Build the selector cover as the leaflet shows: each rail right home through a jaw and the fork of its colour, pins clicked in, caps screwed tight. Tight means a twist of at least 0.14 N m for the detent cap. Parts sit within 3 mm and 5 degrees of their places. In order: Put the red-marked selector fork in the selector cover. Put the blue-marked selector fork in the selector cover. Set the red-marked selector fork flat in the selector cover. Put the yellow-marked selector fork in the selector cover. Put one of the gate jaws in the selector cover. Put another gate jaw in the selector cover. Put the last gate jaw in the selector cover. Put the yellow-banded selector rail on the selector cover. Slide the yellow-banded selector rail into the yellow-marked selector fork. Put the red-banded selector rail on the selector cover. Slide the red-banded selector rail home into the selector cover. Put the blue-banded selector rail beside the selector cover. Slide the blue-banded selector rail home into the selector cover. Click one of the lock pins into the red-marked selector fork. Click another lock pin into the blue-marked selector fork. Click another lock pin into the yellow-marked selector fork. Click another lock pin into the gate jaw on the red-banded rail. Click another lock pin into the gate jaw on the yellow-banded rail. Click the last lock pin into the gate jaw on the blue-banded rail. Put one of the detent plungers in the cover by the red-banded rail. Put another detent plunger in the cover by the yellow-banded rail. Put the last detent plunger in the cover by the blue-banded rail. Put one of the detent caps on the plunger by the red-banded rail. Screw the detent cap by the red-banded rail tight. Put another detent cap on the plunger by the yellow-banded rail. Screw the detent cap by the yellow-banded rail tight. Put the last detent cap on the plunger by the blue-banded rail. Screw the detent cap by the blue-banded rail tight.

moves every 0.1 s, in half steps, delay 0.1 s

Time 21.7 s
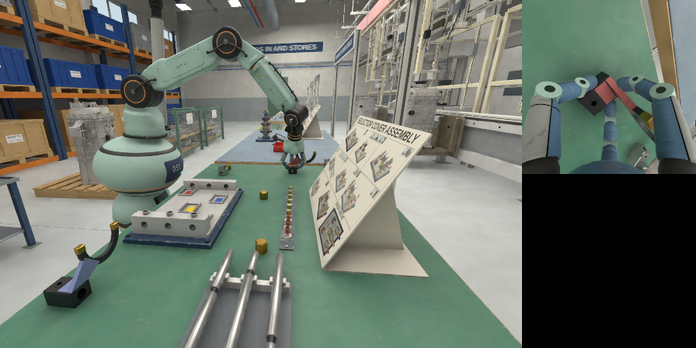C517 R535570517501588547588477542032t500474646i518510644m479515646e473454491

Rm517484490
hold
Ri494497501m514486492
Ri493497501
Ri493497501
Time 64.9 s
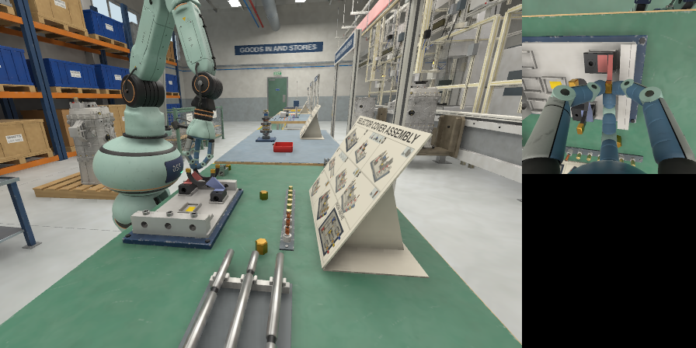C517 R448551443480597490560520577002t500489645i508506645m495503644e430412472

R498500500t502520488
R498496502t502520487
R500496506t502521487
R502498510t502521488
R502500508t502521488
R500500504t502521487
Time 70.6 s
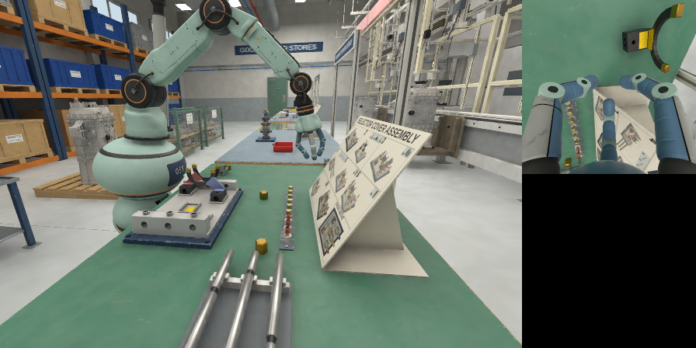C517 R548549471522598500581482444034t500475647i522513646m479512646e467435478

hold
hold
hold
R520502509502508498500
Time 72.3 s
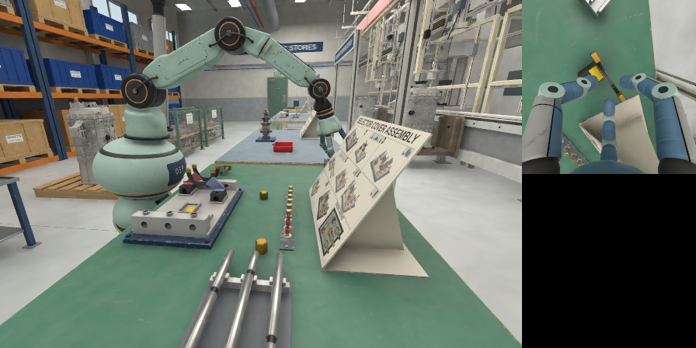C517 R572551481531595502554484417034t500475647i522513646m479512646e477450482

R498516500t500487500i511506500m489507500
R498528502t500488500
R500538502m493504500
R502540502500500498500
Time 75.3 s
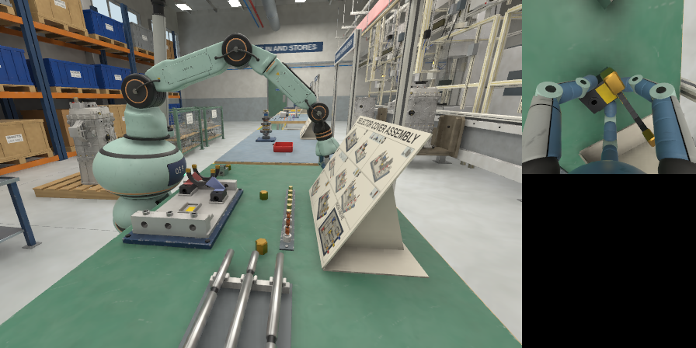C517 R572571481532595502554484417032t500474646i517510644m478515646e482461482

Ri488494494m517483489
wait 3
R498498500t500517493i487494494m517482489
Rt500518492m518481488
R498496500i486493493
Rt500519492m519481487
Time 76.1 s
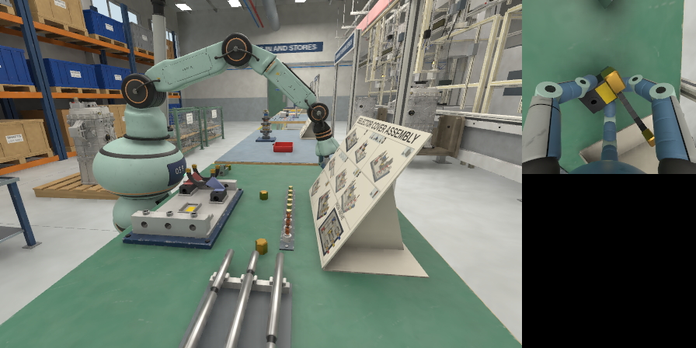C517 R572571481532595502554484417032t500474646i517510644m478514646e482461482

hold
Rt500520491i486493492m521480486
Ri495497502
Ri493496501m515486492
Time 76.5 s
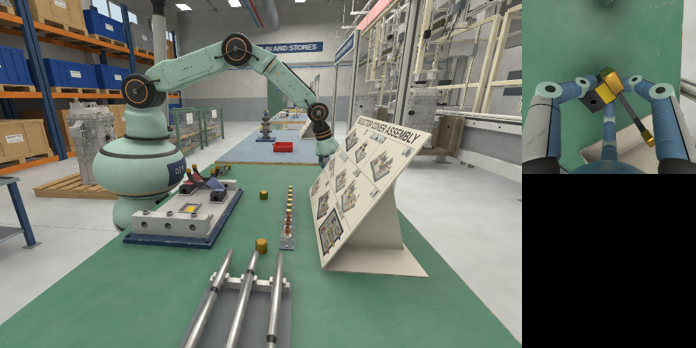C517 R572571481532595502554484417032t500474646i517510645m478514646e482461482

Ri493496501
Ri493496500
Ri492495499m514484491
Ri490493496
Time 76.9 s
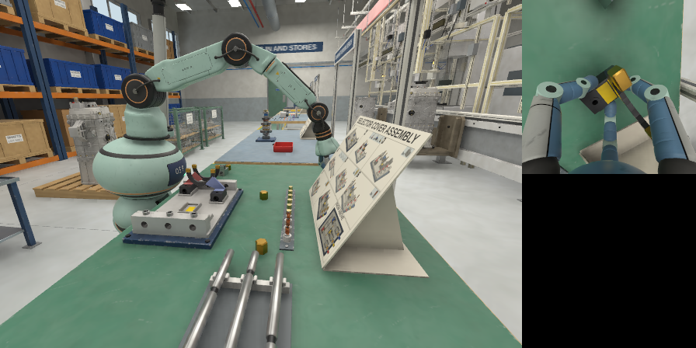C517 R572571481532595502554484417032t500475645i517510649m478516646e482461482

hold
hold
hold
hold
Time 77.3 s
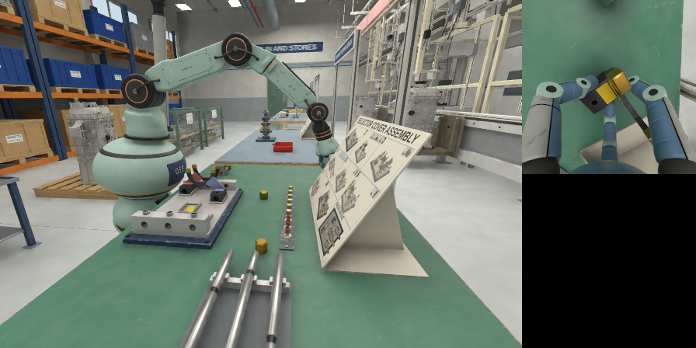C517 R572571481532595502554484417031t500475645i516510649m477515646e482461482

R500494500
R500490500
R498472500
R494454498
R478432487500494502500
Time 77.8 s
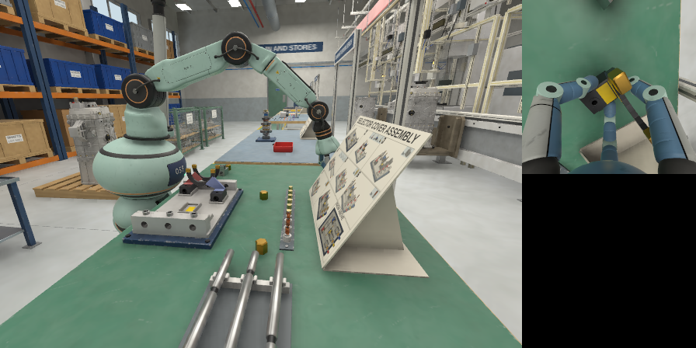C517 R572567481532595502554484417031t500475645i516510649m477515646e480457482

R459422475500486502500
R429426456500476504500
R404442443500470506500
R390456434500466506500
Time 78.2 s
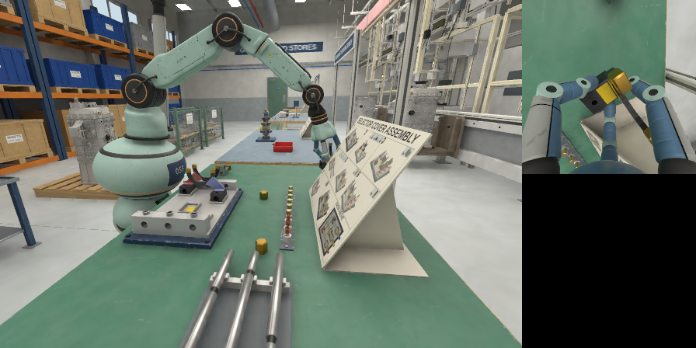C517 R561553474530595506564484425031t500475645i516510649m477515646e470440477

R388466432500464506500
R388470432500462506500
R386470432502462506500
R386470432502462506500
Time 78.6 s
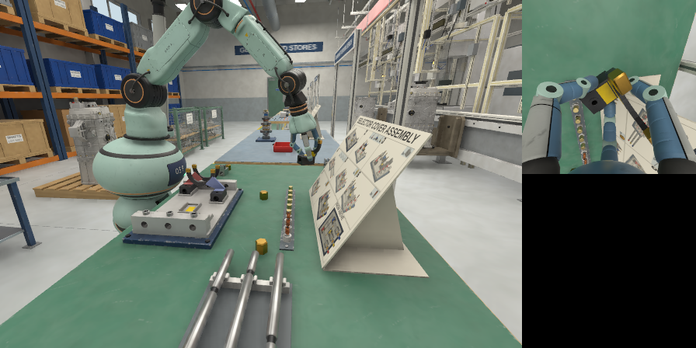C517 R537546460525596513582486445031t500476645i516510649m477515646e458427468

R386470430502462504500
R386470430502462504500
R386470430504462502500
R386470432504462502500
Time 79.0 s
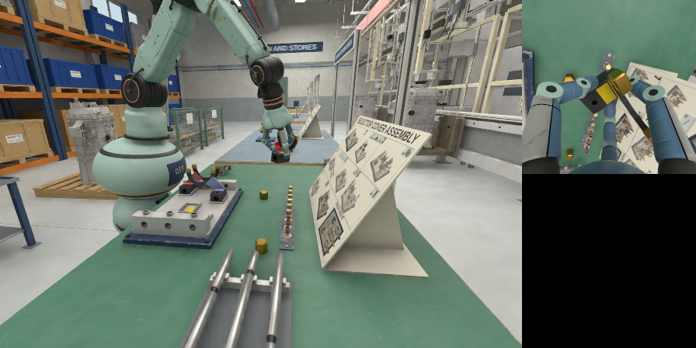C517 R513539445519596521594488469031t500476645i516510649m476515646e445418461

R388470432504462502500
R386470432504462500500
R386470430506462500500
R386472432506462500500
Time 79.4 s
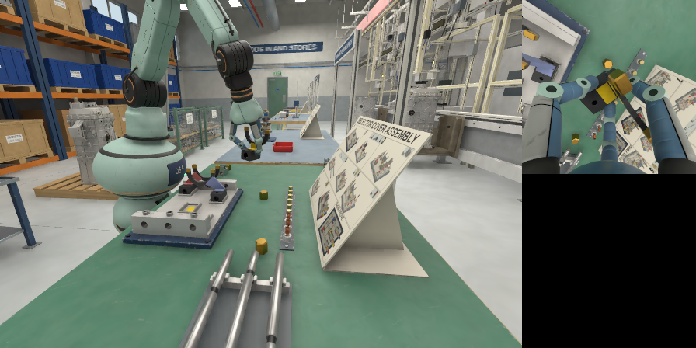C517 R489533431514595529599487496031t500476645i516510649m476515646e434414455

R386472430506462498500
R386478432506464496500
R388490432508464496500
R406532445508470498500
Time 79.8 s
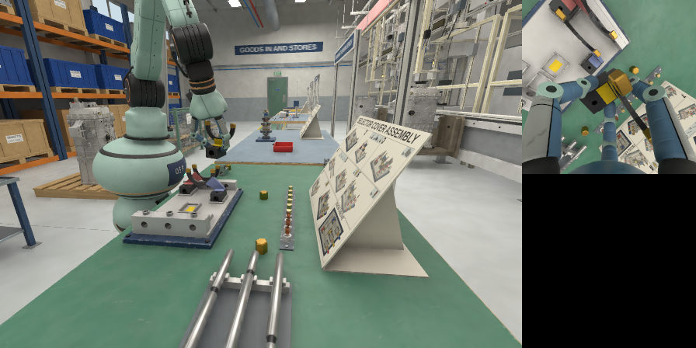C517 R465528416509593536596483522031t500476645i516510649m476515646e425413448

R429572458504476498500
R461592477502486500500
R484590491
R496578500
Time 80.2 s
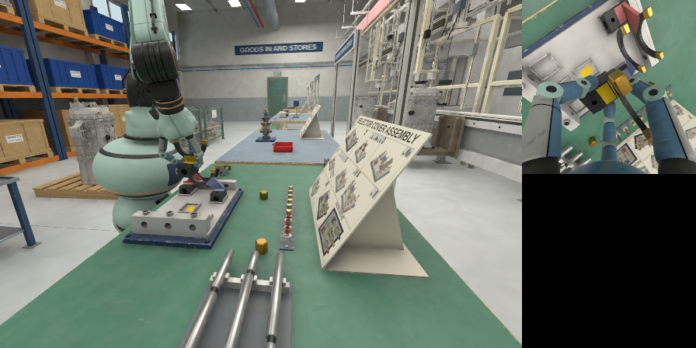C517 R452544408505591540592480534031t500476645i515510649m476515646e428423434

R498564502
R498546500
R500528500
R500514500
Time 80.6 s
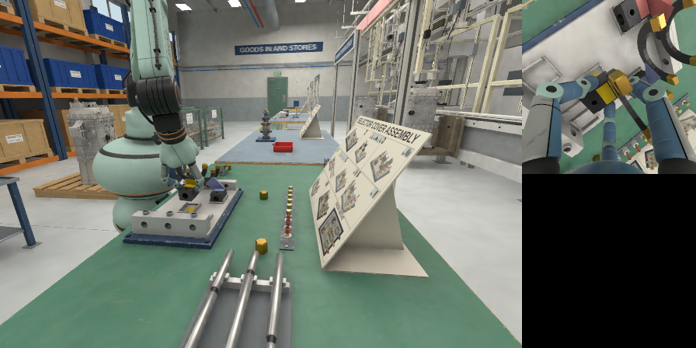C517 R452557408504592540592481534031t500476645i515510649m476515646e431429429

hold
hold
hold
R498498500500500496500
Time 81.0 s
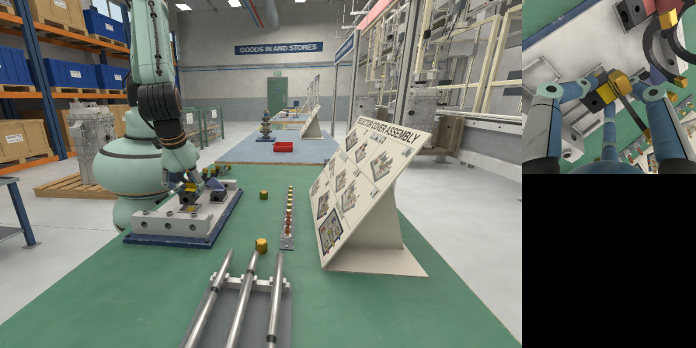C517 R452558408504592540592481535031t500476645i515510649m476515646e431429429

R496500502502500492500
R494504502502498490500
R496506502502498492500
R498506502502500494500
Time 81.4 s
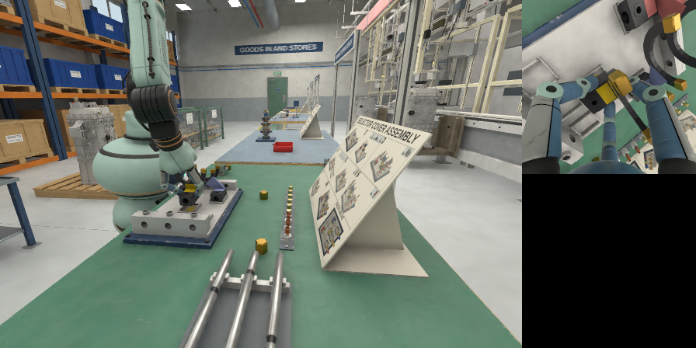C517 R451559409509591541590475535031t500476645i515510649m476515646e429430427

R498506502
R500508500
R500508500
R500508500
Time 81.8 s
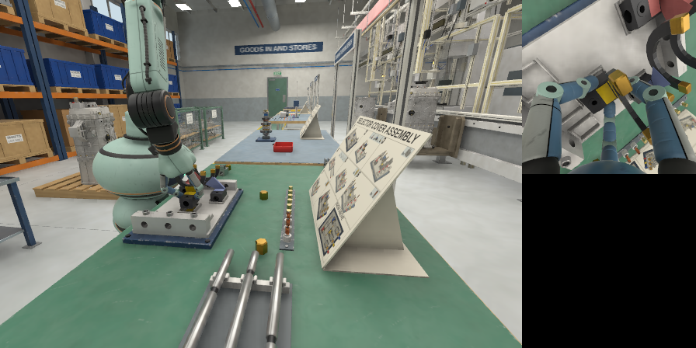C517 R451561409510590542590474535031t500476645i515510649m476515646e429431426

R500508500
R500506500
R498504500
R498500498
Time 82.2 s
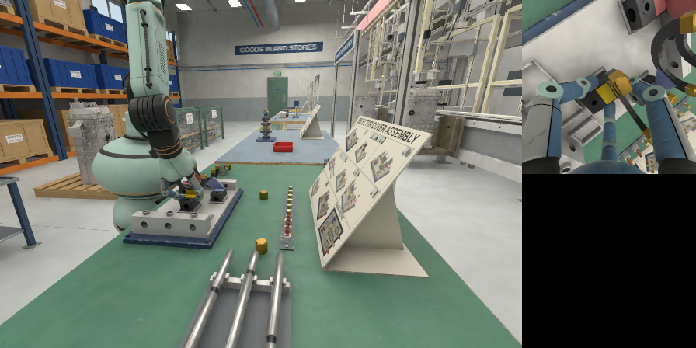C517 R451563409510590542590474535031t500476645i515510649m476515646e430432425

R498498494
R500500496496500500500
R500502500492500502500
R500502502488500502500
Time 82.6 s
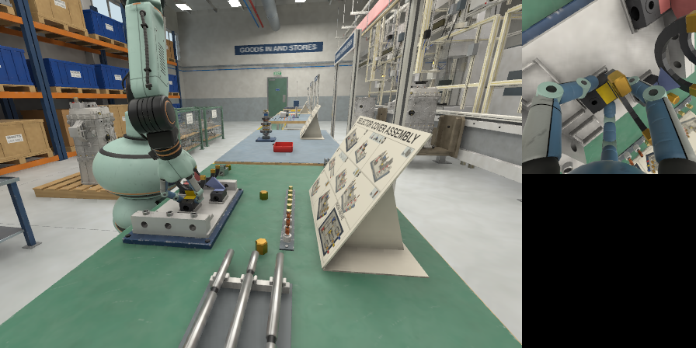C517 R451564409510591539590475535031t500476645i515510649m476515646e430432425

R500502504486500502500
R500500502488500502500
Ri502499498
R500498500i504499499
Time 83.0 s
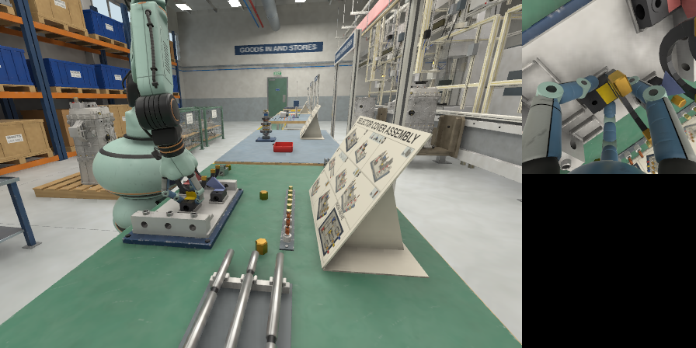C517 R451565409509594532590478537032t500476645i516510649m476515646e431430428

Ri505499499
Ri502497498m512486493
Ri497497497m512485493
Ri495499498
